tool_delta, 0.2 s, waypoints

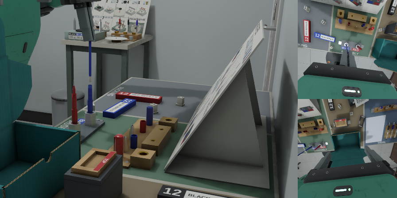R -171 16 528, 0 100 0, -24 0 -97, 110. L -133 111 867, 20 98 -6, -28 0 -96, 4. Camera 1156, 1 28 96, 100 -4 0

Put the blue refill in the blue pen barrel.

R500500500500500500500 L499500505500500500496
